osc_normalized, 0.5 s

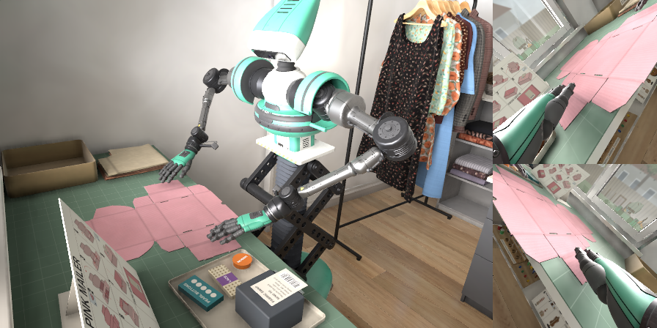R 370 -243 749, 19 9 -98, 89 41 21, 29, tips 55 104 74, 27 143 97, 5 153 102, -18 145 97, -40 123 85. L 400 267 755, 21 -9 -97, -87 43 -23, 29, tips 55 -104 74, 27 -143 96, 5 -153 102, -18 -145 97, -39 -120 88. Base. Camera 942 1075 1440, -52 -76 -39, -83 55 3

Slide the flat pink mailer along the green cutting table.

[0.016, 0.022, -0.070, 0.000, 0.000, 0.000, 0.38, 0.000, 0.000, 0.000, 0.000, 0.000, 0.000, 0.000, 0.000, 0.000, 0.000, 0.000, 0.000, 0.000, 0.000, 0.000, 0.008, 0.029, -0.144, 0.000, 0.000, 0.000, 0.39, 0.000, 0.000, 0.000, 0.000, 0.000, 0.000, 0.000, 0.000, 0.000, 0.000, 0.000, 0.000, 0.000, 0.000, 0.000, 0.000, 0.000, 0.000]
